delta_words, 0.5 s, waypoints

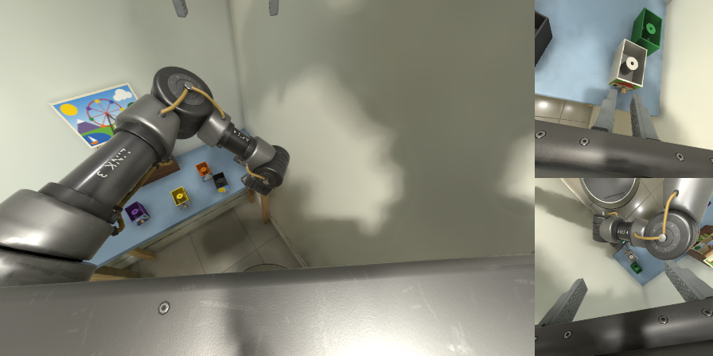R -52 68 318, 0 100 0, -100 0 -6, 110. L -46 580 413, -13 74 66, 81 -31 49, 20. Base. Camera 638, 0 84 55, 100 0 0

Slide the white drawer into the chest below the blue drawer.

R right 0 L left 1 down 29 away 19 tipnear 1 ccw 1 close 14 B500500500
